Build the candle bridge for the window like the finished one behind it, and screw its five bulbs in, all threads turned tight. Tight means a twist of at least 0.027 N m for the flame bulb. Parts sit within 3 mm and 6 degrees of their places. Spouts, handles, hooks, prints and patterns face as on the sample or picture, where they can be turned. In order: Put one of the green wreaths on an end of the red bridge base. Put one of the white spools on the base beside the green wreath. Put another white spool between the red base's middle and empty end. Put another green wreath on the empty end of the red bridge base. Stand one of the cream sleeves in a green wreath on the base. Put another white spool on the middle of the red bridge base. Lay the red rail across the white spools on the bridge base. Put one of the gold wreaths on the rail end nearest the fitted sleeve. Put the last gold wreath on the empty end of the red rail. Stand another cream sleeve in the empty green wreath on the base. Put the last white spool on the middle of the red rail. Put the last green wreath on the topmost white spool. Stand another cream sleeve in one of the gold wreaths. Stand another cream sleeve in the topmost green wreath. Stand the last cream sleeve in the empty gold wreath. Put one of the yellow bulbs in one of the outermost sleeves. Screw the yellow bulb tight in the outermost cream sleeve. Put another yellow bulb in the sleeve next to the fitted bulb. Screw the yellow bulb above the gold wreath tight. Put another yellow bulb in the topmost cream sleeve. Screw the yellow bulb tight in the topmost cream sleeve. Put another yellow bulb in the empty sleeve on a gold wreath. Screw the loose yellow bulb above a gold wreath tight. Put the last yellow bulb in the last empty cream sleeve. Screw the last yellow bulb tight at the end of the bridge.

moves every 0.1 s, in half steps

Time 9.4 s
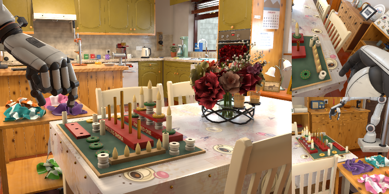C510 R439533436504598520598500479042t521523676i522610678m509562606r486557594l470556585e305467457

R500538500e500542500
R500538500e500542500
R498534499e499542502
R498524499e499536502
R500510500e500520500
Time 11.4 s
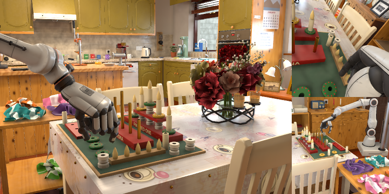C510 R464569465503598520598501479042t521523676i522610678m509562605r486557594l470556585e329476450

R511534515
R503516503
hold
R498498499
hold
hold
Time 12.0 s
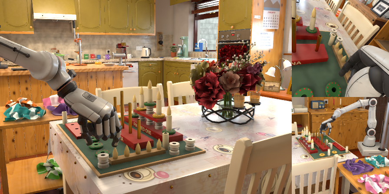C510 R465572466505598520598500479042t521523676i522610678m509562605r486557594l470556585e331476451

hold
hold
R497498497
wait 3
R500508500
R500518503
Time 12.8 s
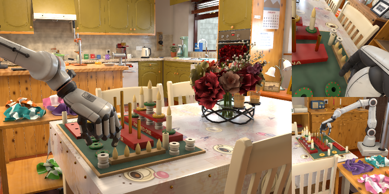C510 R465573466505598520598500479042t521523676i522610678m509562605r486557594l470556585e331476451

R500528503500498500500
R500530500
R498526499500500500500
R498518499
hold
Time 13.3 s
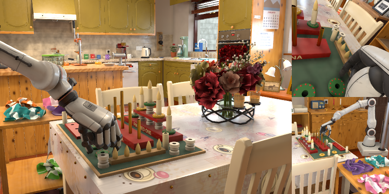C510 R465580466504598520598500480042t521523676i522610678m509562605r486557594l470556585e335477451

hold
hold
Rt500507500i500495500
Rt500512500i500489500
Rt500513500i500488500
Rt500501500i500499500
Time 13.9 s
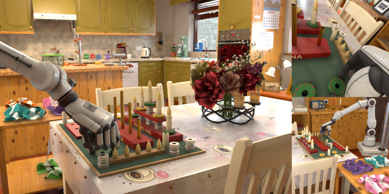C510 R465580466504598520598500479028t521533677i522601678m509562605r486557594l470556585e334477451

Rt500503499i500496499m500500499r500500498l500500499
Rt501507498i501492498m500500495r500500496l500500496
Rt501512498i501488498r500500496l501500496
Rm500500495r500500496l501501496
Rm500500496r500500496l501501496
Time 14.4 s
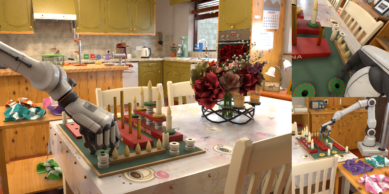C510 R465580466504598520598500479026t522534676i522600678m509562601r486557590l470556581e335477451

R498494499m500500496r500500496
R500486500t500510498m500500496r500501496l500501497
R500478500500502500500m500500496r500501496l500501497
R508464506500506500500m500500496r500501496l500501497
R521446515500512500500m500500496r499501496l500501497
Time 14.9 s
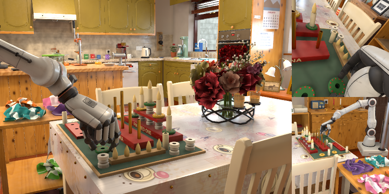C510 R466575467505598520597500477026t522534676i522599678m509562593r486558583l470558575e333477451

R538432527500516500500
R550432534500518500500m500501497r499502498l500501498
R559432542500520500500
R563436546499522502500m500502498r500502499l500501499
R560448543498522499500
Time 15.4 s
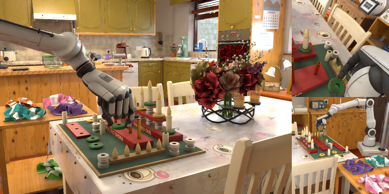C510 R480557476508598519591501460026t522534676i522599678m509563589r486560580l469559573e343478454

R553460537498520499500
R538476527500516500500
R523490517501512498500
R509498508500506497500
R502498501
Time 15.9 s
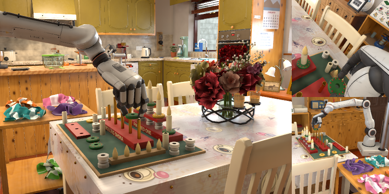C510 R490551483511598517585500447027t522534676i522599678m509564589r486560580l469560572e353481458

hold
hold
R505498510
R513500519502500501500
R518502526
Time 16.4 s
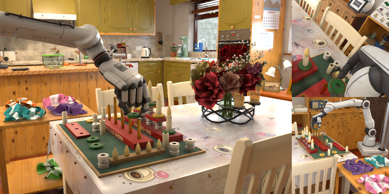C510 R491551485511598517585500447027t522534676i522599678m509564589r486560580l469560572e355482459

R518506526502500501500
R512508520
R508510512
R502510504
R499510502
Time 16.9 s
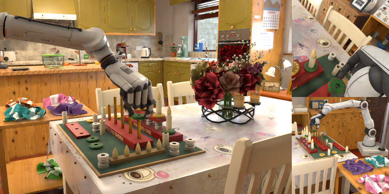C510 R495554490510598518585501447027t522534676i522599678m509564589r486560580l469560572e359484461

R498508499
R498510499
R498518499502500501500
R498528499
R497540497
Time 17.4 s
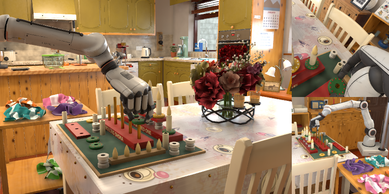C510 R495559490509598518585502448027t522534676i522599678m509564589r486560580l469560572e360484461

R497550497
R498554499
R498548499
R497534497
R498518499
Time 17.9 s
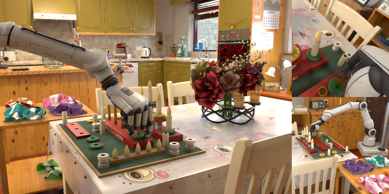C510 R495572490509598519585502448027t522534676i522599678m509564589r486560580l469560572e362485462

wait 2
Rt500508499i501493499r500501499
Rt500503500i500498500r500501500
Rt500499500i500501500r500499500
Rt500499500i500502500r500499500
Rt500498500i500502500
Rt500498500i500503500
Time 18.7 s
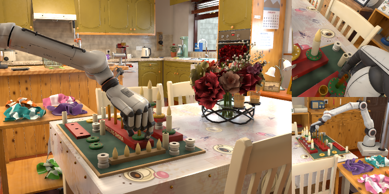C510 R495573490510598518585501448030t521531677i522600678m509564589r486560580l469560572e362485462

Rt500494500i500507500m500499503r500500502l500499502
Rt500494500i500509501m500499508r500499505l500500504
Ri499510501m500499508l500498505
Ri499509501m500500509r500498509l502497508
Ri499508500m500500508
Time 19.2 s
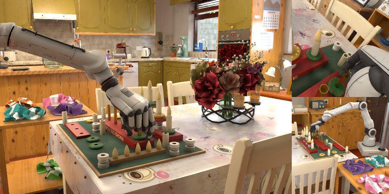C510 R495573490510598518585501448038t521525677i522607678m509563599r486558588l469556580e362485462

Ri499507500m500499507r500499506l500500504
Rr500500503l500500503
Rr500500503
R497498497m500500501
R497488497i500503501l501499501
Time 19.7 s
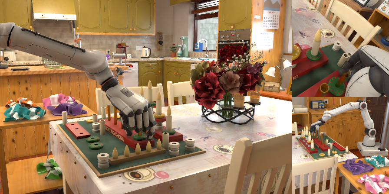C510 R495573490510598518585501448041t521525677i521613678m509562605r486557593l469556584e362485462

R500470497i500501501
R504442498i500496500
R508422497i500495500
R525420492501500498500i500495499
R543430489
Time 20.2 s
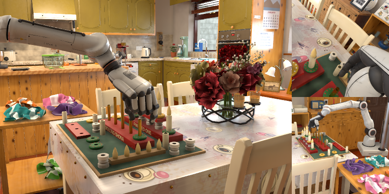C510 R497558490510598519585501447039t521525677i521609678m509562605r486557594l470555585e362485461

R567452483501500498500i500499500
R583472479503500497500
R593498477504500495500
R595516475504500495500
R596532477504502495500
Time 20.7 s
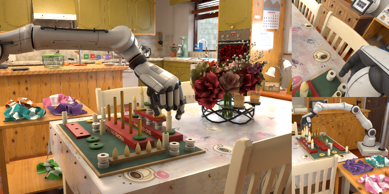C510 R523554484511597521585502447039t521525677i521608678m509562605r486557594l470555585e381498462

R590542477505502494500
R577550481
R561550484502500494500
R540542490
R519530493502502494500
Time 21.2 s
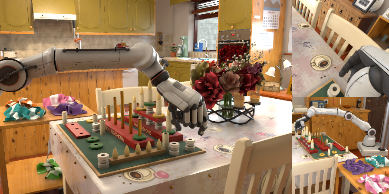C510 R539565480513596523585501448039t521525677i521608678m509562605r486557594l470555585e398517462

R505512497
hold
hold
R497508500t500503500i500496500
R496518502t500505500i500494500
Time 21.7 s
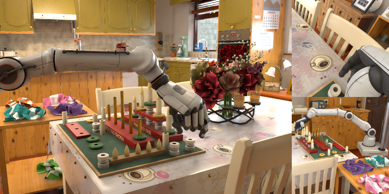C510 R540568480515596524585500447038t521525677i521607678m509562605r486557594l470555585e398516462

R496528502t500505500i500494500
R497528500t500505500i500496500
R498524499t500502500i500496500
R498516499t500506499i500493499m500500497r500500497l500501498
Rt500501500i500498500m500500501r499500500l500501500
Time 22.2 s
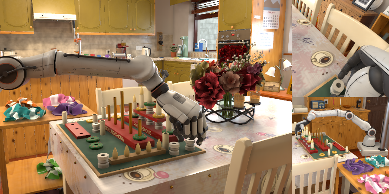C510 R540575480515596524585500447025t521533676i522598678m509562603r486557592l470556584e397515462

Ri500501500m500500501l500500501
Rr500500502l500499501
hold
Rt500502500i500496500
Rt500508500i500491500
Rt500502500i500498500
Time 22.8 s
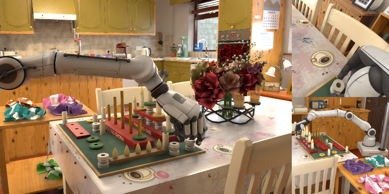C510 R540575480515596524585500447023t521535677i522597678m509561605r486557594l469555585e397515462

Rt500507499i500494499m500500498r500500498l501501498
Rt500503500i500495500m500501500r499500500l501500500
Rm500500501
Rt500499500i499500500r500500501
Rt500505499i500496498m500500499r500500498l500500499
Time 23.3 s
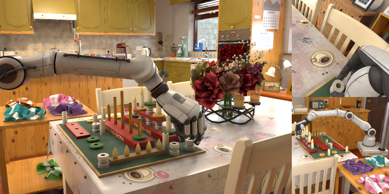C510 R540575480515596524585500447017t521539677i522592678m509562606r486557594l470555585e397515462

Rt501510498i501491497m500499495r500500496l501500496
Rt501512497i502489497r500500496
R498496499t501512497m500500495r500500496l501501496
R497486500t501513497i502488497m500500495r500500496l501501496
R493474502i501487497r500501496
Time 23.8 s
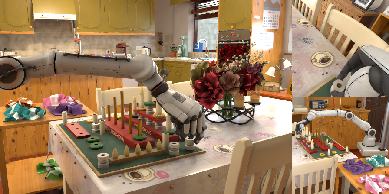C510 R539574480515596524585500447013t522541676i522590678m509561598r486557587l470556578e397515462

R476454506m500500496r500501496l500501497
R457440513m500500496r500501496l500501497
R441430520i502487496m500500496r500501496l500501497
R430434524m500500496r500501496l500501497
R424436527
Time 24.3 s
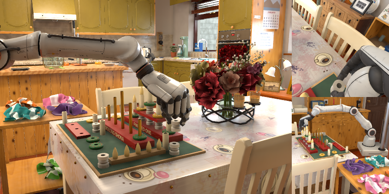C510 R526558485516596524585499447013t522541676i522590678m510562592r486558581l469558574e386501462

R420438529t501514496m500501497r499502498l500501498
R417440529
R417442529m500502498r499502499l500501499
R417446529497498503500
R416448531
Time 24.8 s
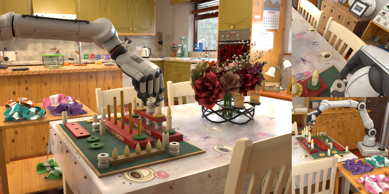C510 R504542494516596523585499447014t522542676i522590678m510564589r485560580l469559572e366487462

R416452531
R416456531
R421466528
R437482522
R459498515
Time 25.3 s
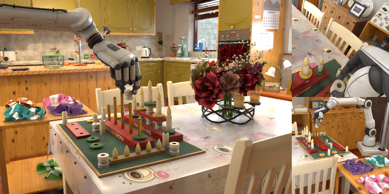C510 R484534501516596523585499447014t522542676i522590678m510564589r485560580l469559572e349480460

R476508506
hold
hold
hold
R498500499
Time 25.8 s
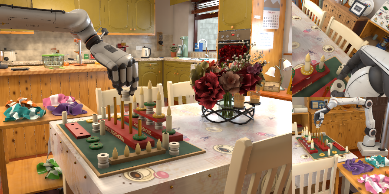C510 R482535502515596523585500447014t522542676i522590678m510564589r485560580l469559572e347480460

R500500500t500513497r500501499
R505498510
R511498518
R514504520
R513508519
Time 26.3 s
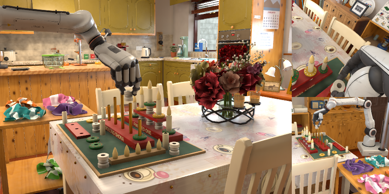C510 R485536506514596523585500447014t521541676i522590678m510564589r486561579l469559572e351481462

R507510511500500500500
R502508504
R498510499
R498512499
R498514499
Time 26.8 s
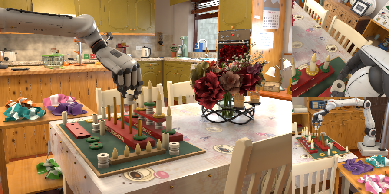C510 R486539507514596523585500447014t521541676i522590678m510564589r486561579l469559572e352482463

R498522499
R497536497
R497550497
R497558497
R497560497
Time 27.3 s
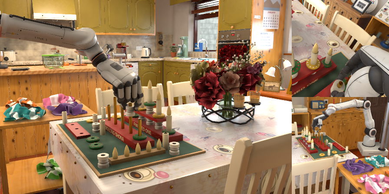C510 R486553507514596523585500447014t521541676i522590678m510564589r486561579l469559572e353482463

R497558497
R498556499
R497552500
R496548499
R497534497
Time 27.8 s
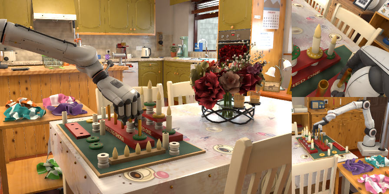C510 R486568507514596523585500447014t521542676i522590678m510564589r486561579l469559572e355483464

R498516499
R498504499
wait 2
Rt501506498i501493498
Rt499500500i500499500
Rt500499500i500501500
Rt500499500i500502500
Rt500498500i500502500
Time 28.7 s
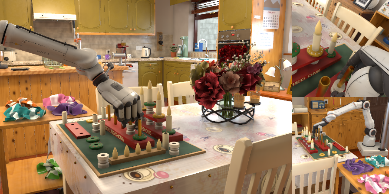C510 R486569507515596523585500447016t521540676i522592678m510564589r486561579l469559572e355483464

Rt500497500i500502500
Rt500493500i500507500m500499506r500500504l501498505
Rm500499508r500498505
Rm499499508r500497510l501497508
Ri500502500m499500509l500499505
